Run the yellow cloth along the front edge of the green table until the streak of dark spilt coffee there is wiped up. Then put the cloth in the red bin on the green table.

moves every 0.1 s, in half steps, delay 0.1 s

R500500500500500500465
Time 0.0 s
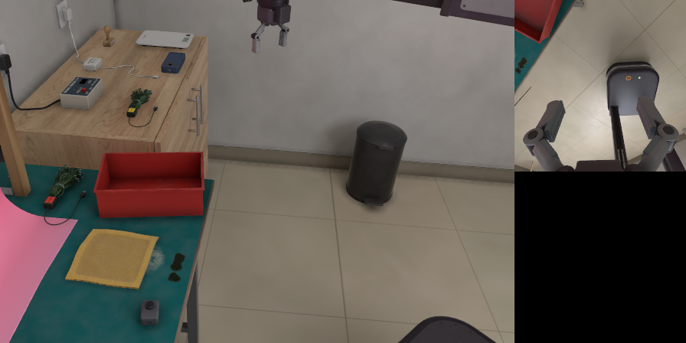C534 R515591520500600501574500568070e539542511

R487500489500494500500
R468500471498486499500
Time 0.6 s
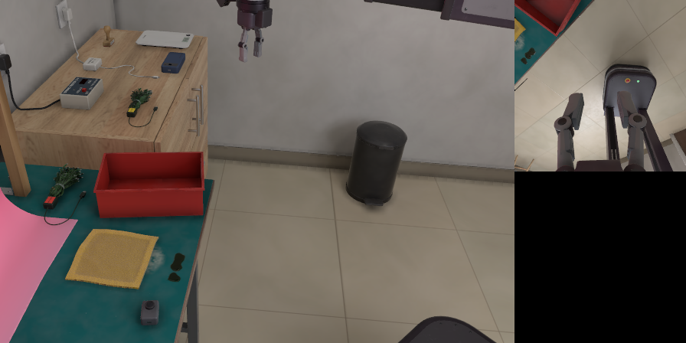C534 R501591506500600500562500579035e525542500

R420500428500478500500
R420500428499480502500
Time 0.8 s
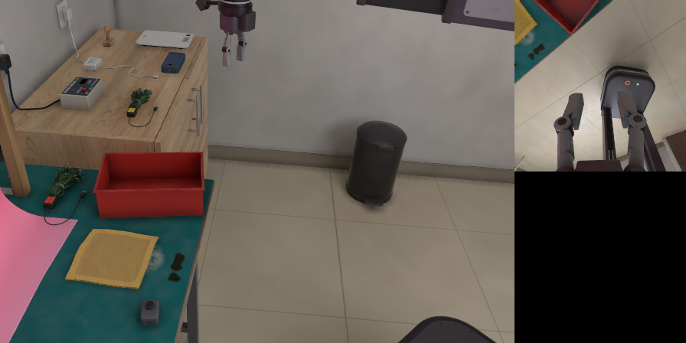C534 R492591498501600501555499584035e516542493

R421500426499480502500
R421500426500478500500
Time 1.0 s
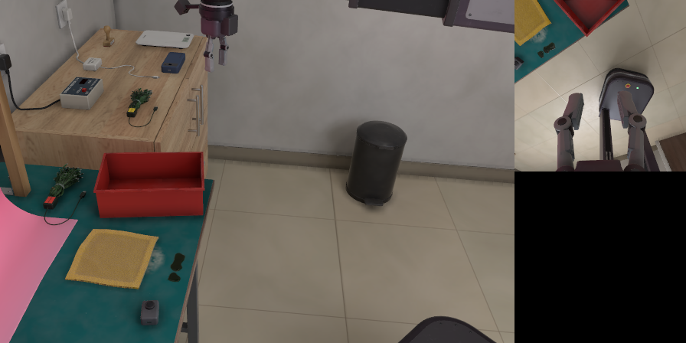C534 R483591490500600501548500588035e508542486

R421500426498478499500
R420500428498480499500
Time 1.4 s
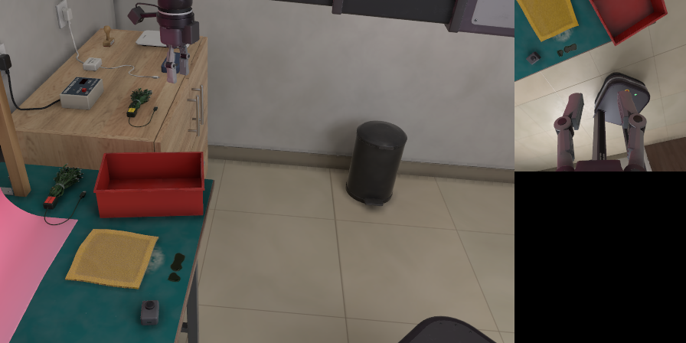C534 R466591474500600500534500594035e491542473

R421500426500478500500
R420500428500480500500
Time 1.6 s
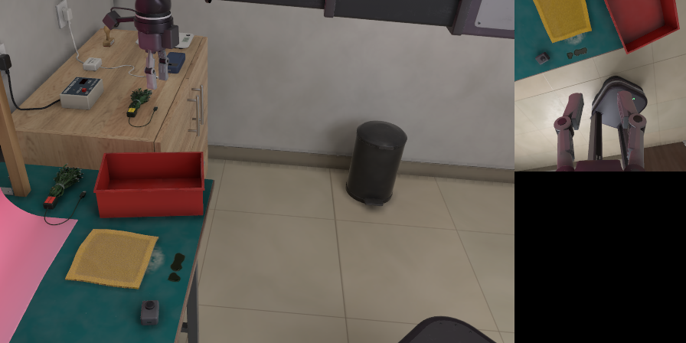C534 R457591466500600500526499597035e482542466

R422500429500480500500
R425500432499480502500
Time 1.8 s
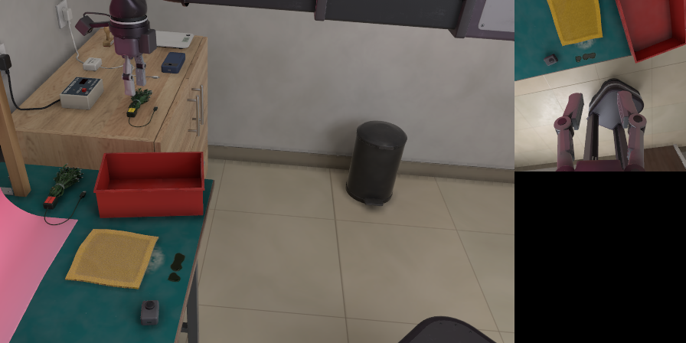C534 R449591458500600501518499598035e473542459

R436500442497478501500
R455500456498478499500
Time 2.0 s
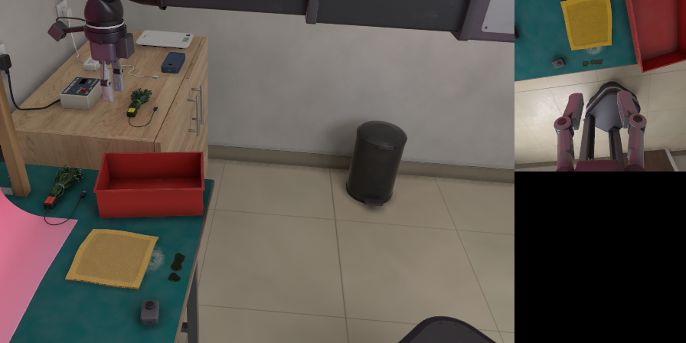C534 R441591452500600500510500600035e466542453

R473500475500484500500
hold
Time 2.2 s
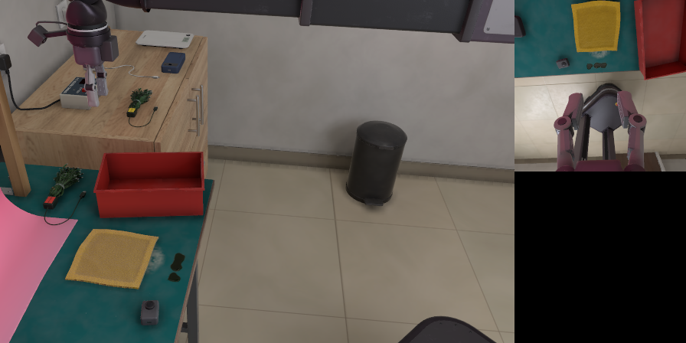C534 R438591448500600500503500600035e462542450

hold
hold
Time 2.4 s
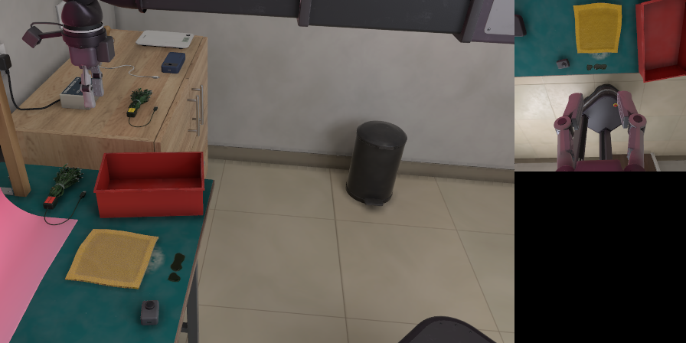C534 R438591448500600500503500600035e462542450

R500500500
hold
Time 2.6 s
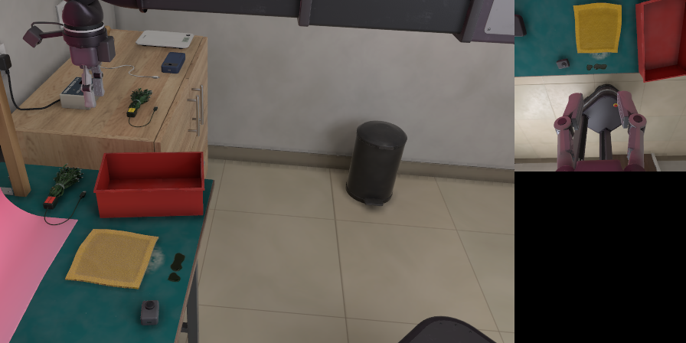C534 R438591448500600500503500600035e462542450

R500504500
R500510500e500512500
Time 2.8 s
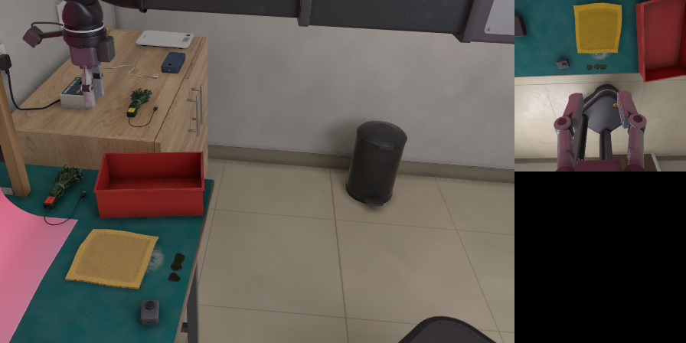C534 R438591448500600500503500600035e462543450

R500518500e500518500
R500526500e500526500
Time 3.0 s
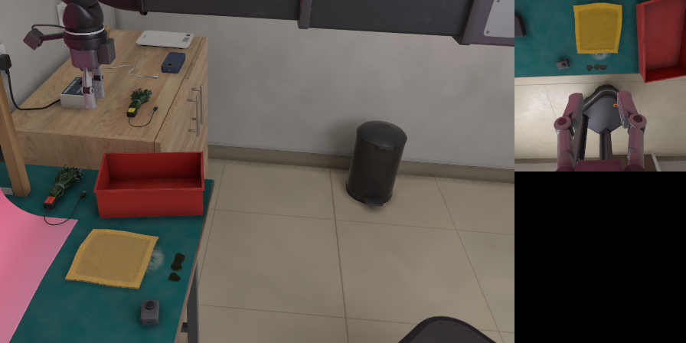C534 R438593448500600500503500600035e462544450

R500534500e500534500
R500540500e500540500
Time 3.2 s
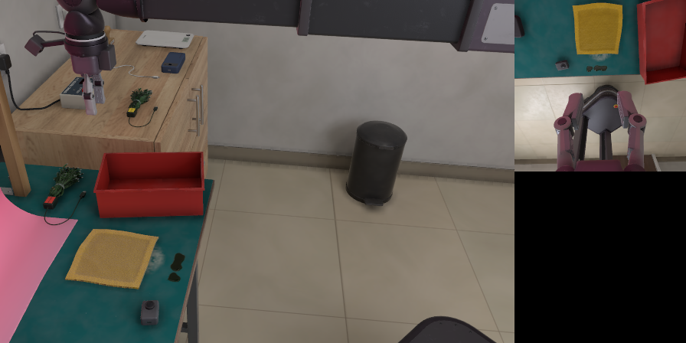C534 R438597448500600500503500600035e463548450

R500546500e500542500
R500552500e500544500
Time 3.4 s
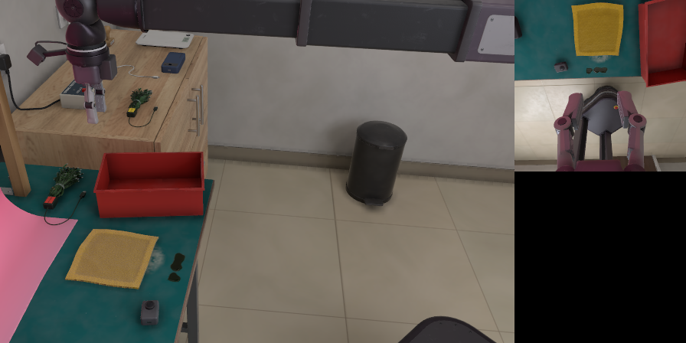C534 R438602448500600500503500600035e463553450

R500558500e500544500
R500558500e500544500
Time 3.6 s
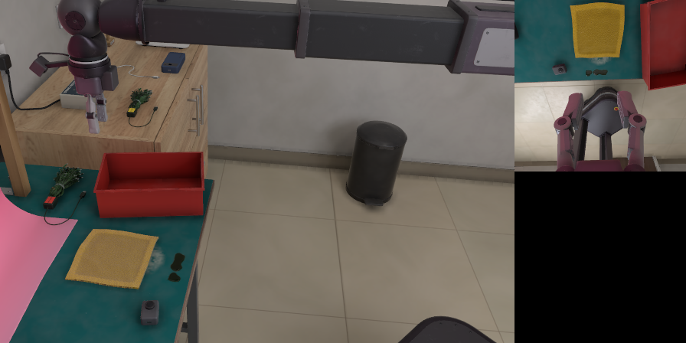C534 R438607448500600500503500600035e463558450

R500558500e500544500
R500556500e500544500
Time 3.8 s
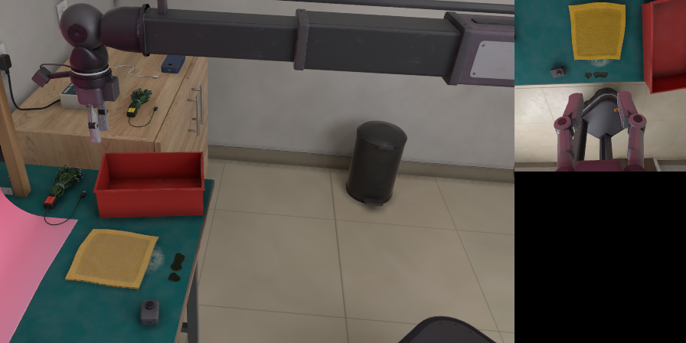C534 R438612448500600500503500600035e463563450

R500556500e500544500
R500558500e500544500
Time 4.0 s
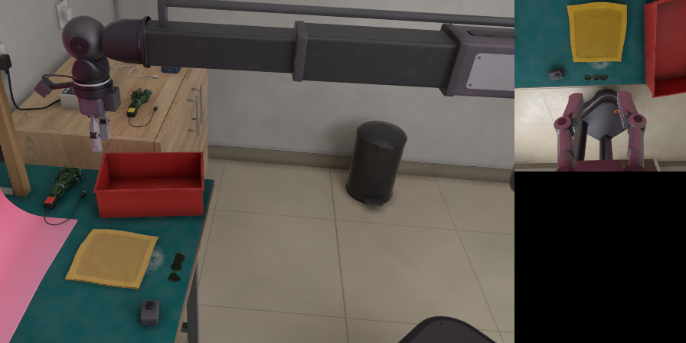C534 R438617448500600500503500600035e463568450

R500558500e500544500
R500558500e500544500
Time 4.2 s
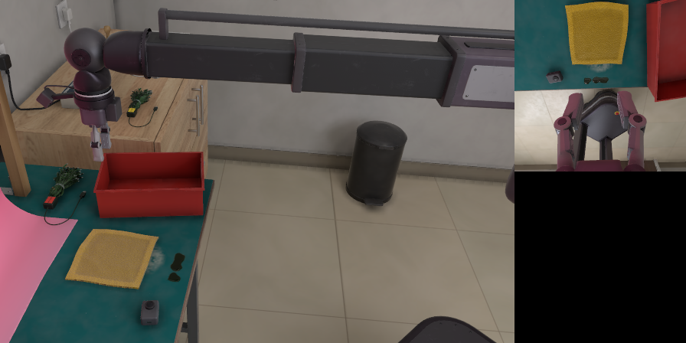C534 R438622448500600500503500600035e463573450

R500558500e500544500
R500558500e500544500
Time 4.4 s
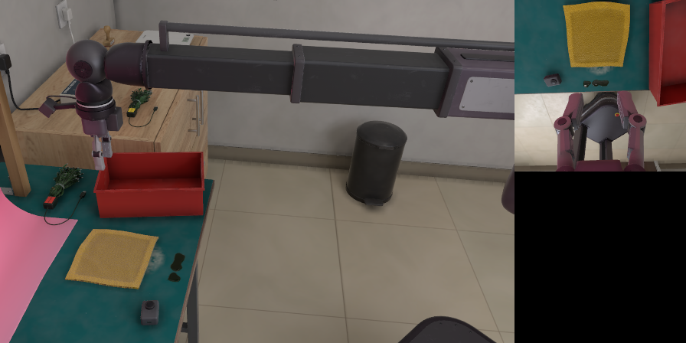C534 R438627448500600500503500600035e463578450

R500558500e500544500
R500556500e500544500
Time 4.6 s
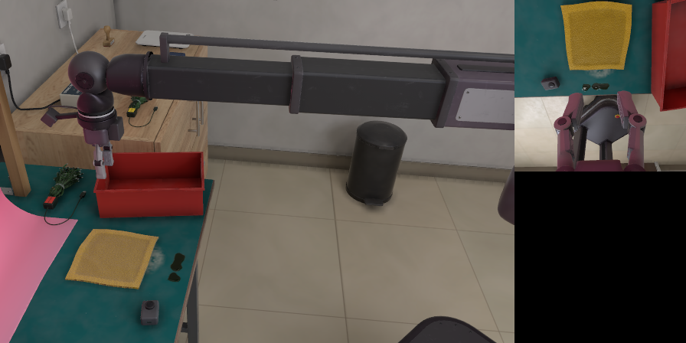C534 R438632448500600500503500600035e463583450

R500556500e500544500
R499556502e500544500
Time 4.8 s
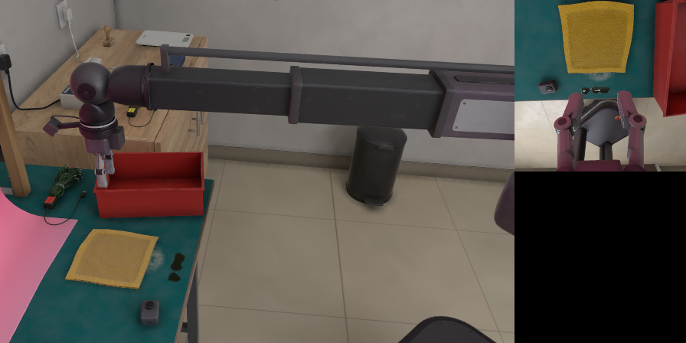C534 R438637448500600500503500600035e463588450

R499558502e499544502
R500558500e500544500
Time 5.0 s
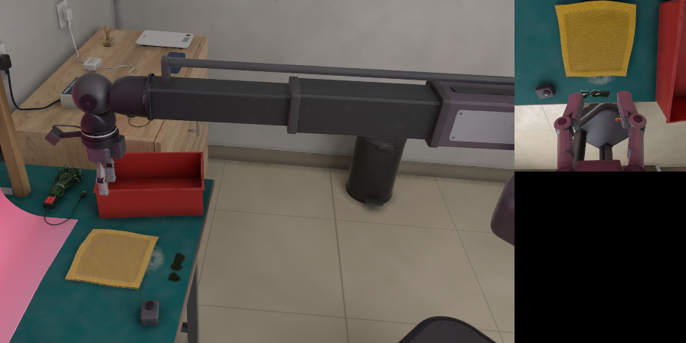C534 R438642448500600500503500600035e462593450

R500556500e500544500
R500556500e500544500
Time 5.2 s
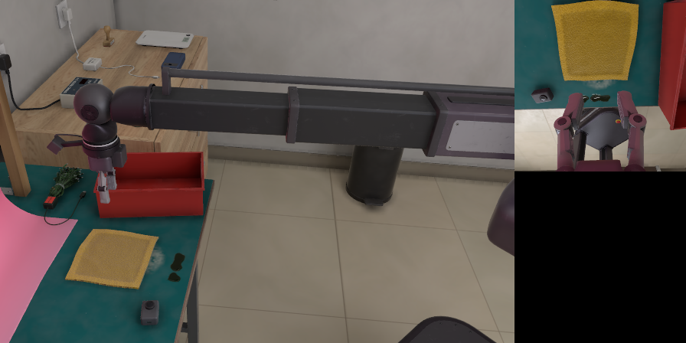C534 R438647448500600500503500600035e462598450

R500558500e500544500
R500556500e500544500
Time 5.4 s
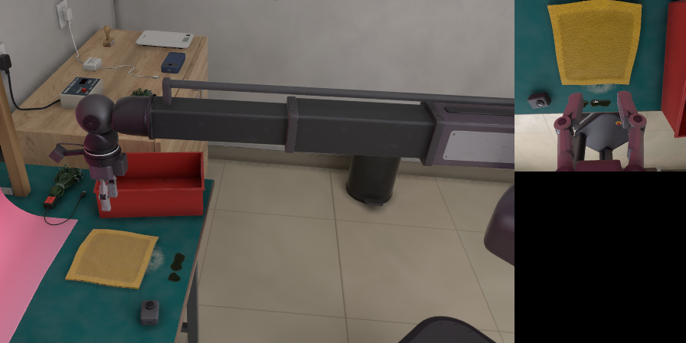C534 R438652448500600500503500600035e462603450

R500558500e500544500
R500558500e500544500
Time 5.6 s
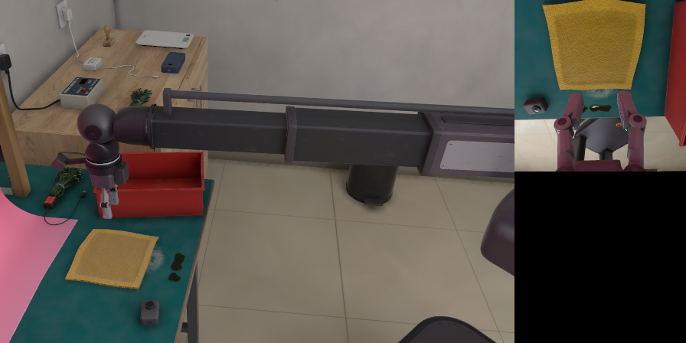C534 R438657448500600500503500600035e462608450

R500556500e500544500
R500556500e500544500
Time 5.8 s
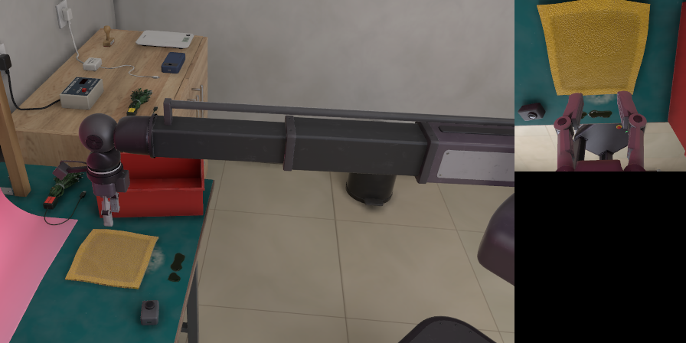C534 R438662448500600500503500600035e462613450

R500558500e500544500
R500556500e500544500
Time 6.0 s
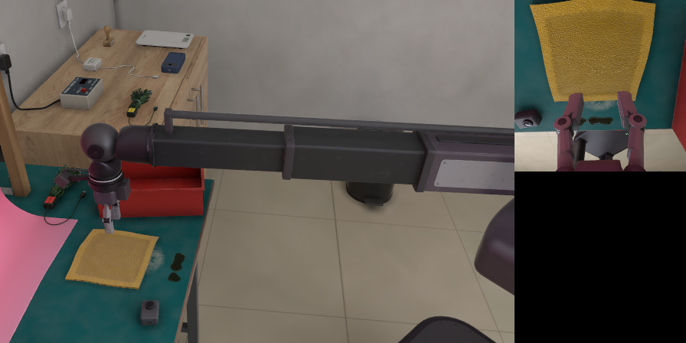C534 R438667448500600500503500600035e462618450

R500556500e500544500
R500550500e500544500
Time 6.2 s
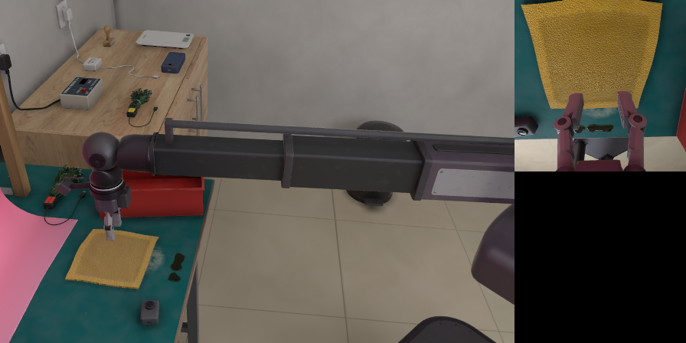C534 R438672448500600500503500600035e462623450

R500544500e500544500
R500532500e500534500
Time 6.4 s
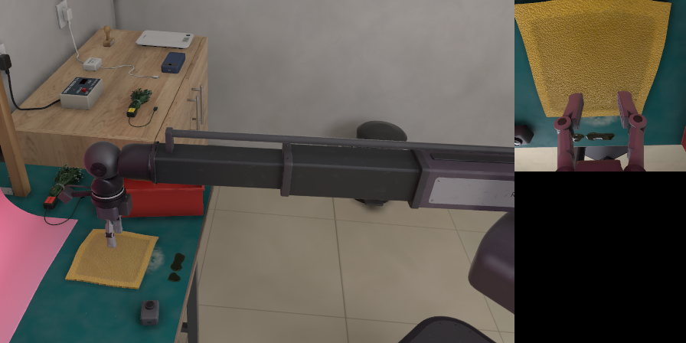C534 R438676448500600500503500600035e462628450

R500520500e500520500
R500510500e500510500
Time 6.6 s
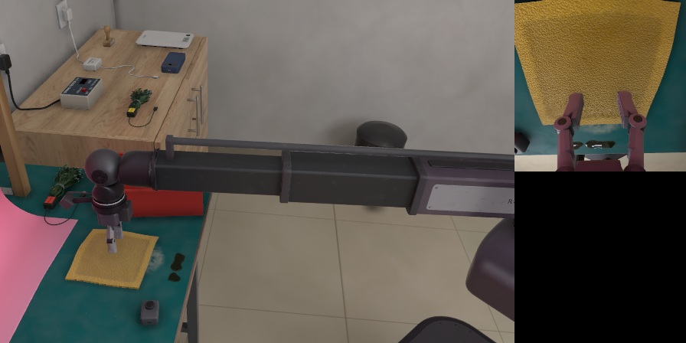C534 R438679448500600500503500600035e462630450

hold
hold
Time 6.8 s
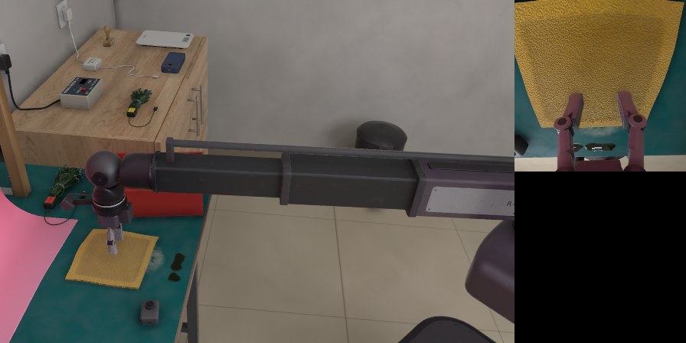C534 R438680448500600500503500600035e462631450

hold
hold
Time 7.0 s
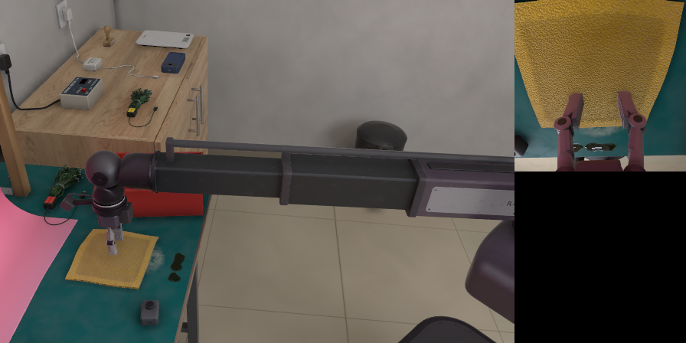C534 R438679448500600500503500600035e462631450

hold
R500502500
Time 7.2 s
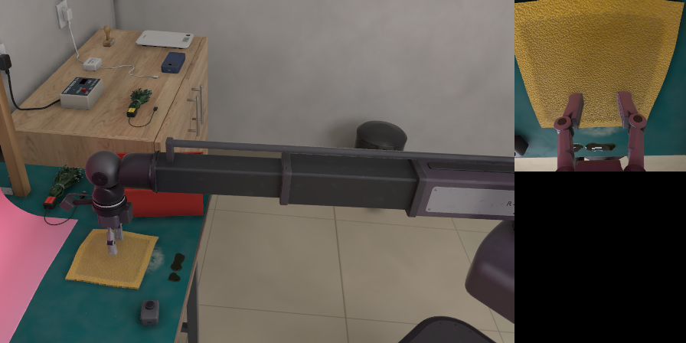C534 R438679448500600500503500600035e462631450

R500504500
R500504500
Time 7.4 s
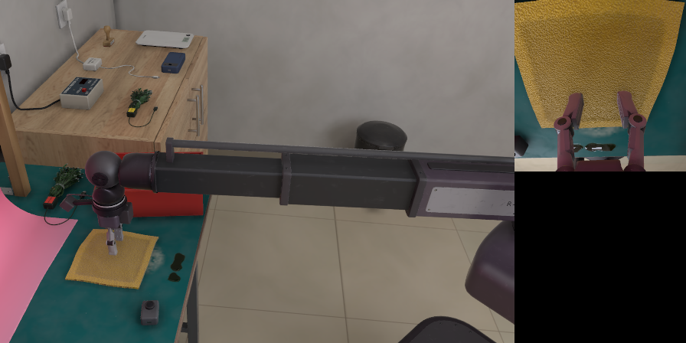C534 R438680448500600500503500600035e462631450

R500504500
R500506500
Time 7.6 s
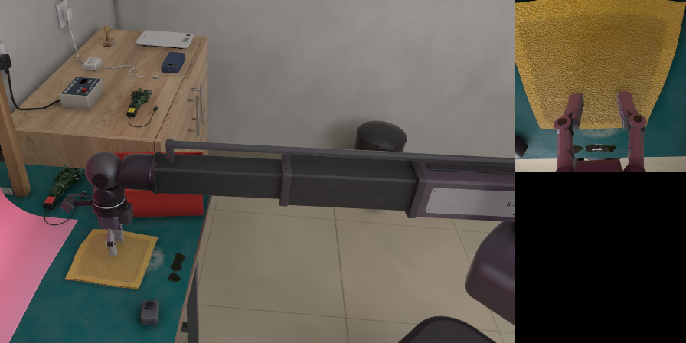C534 R438680448500600500503500600035e462631450

R500508500
R500508500
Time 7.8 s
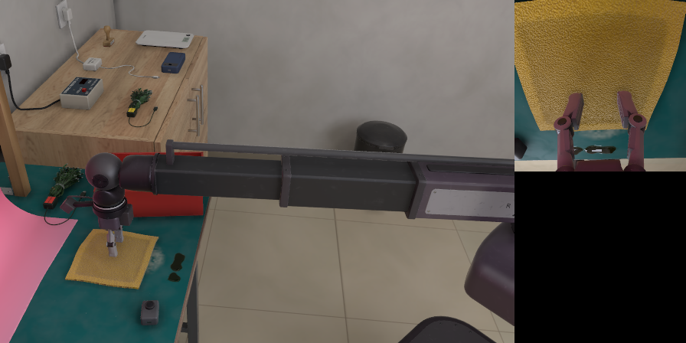C534 R438681448500600500503500600035e462632450

R502508501
R500508500
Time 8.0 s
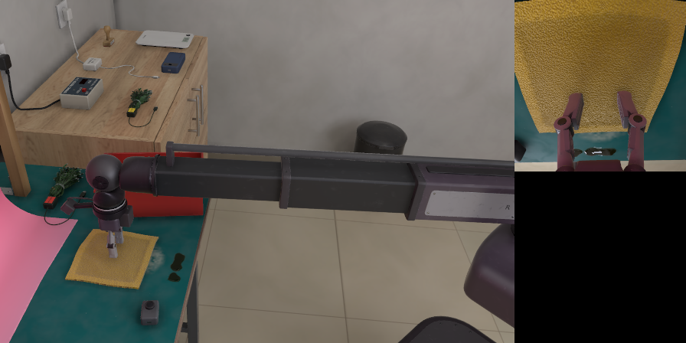C534 R438682448500600500503500600035e463633450

R500508500
R500510500
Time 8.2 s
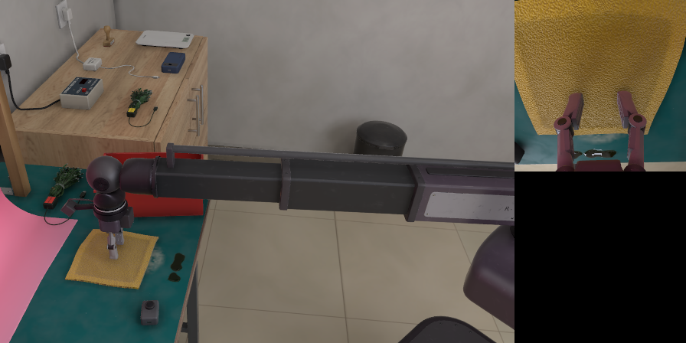C534 R438683448500600500503500600035e462634450

R500510500
R500510500
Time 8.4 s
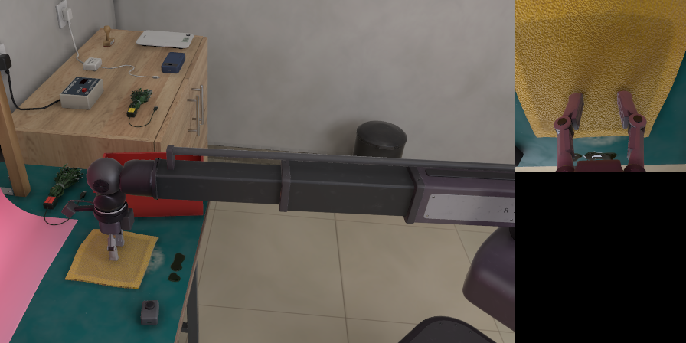C534 R438684448500600500503500600035e463635450

R500510500
R500510500
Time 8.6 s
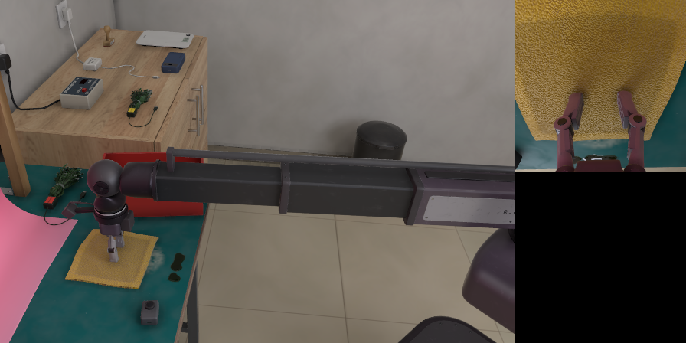C534 R438685448500600500503500600035e463636450

R500510500
R500500500e500496500
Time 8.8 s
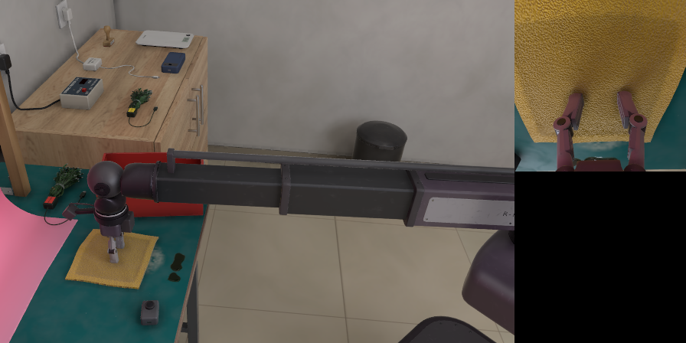C534 R438686448499600500503500600037e462637450

R500498500
hold
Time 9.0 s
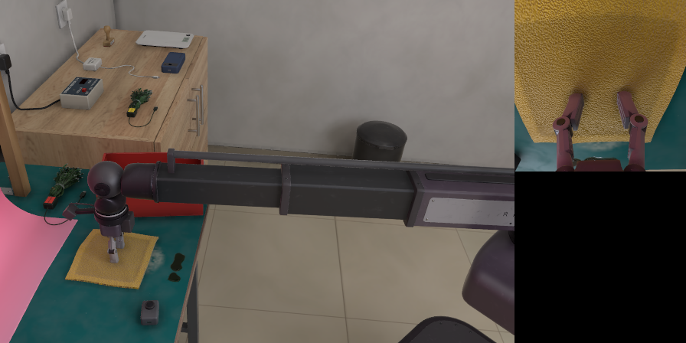C534 R438685448500600500503500600035e463637450

hold
hold
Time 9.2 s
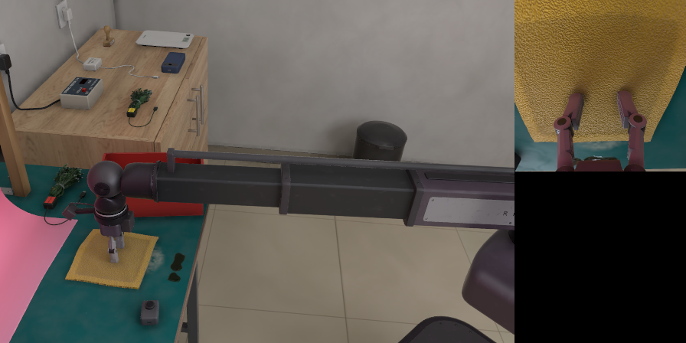C534 R438685448500600500503500600035e463637450

R500500500500500500490
R503500499500500500490
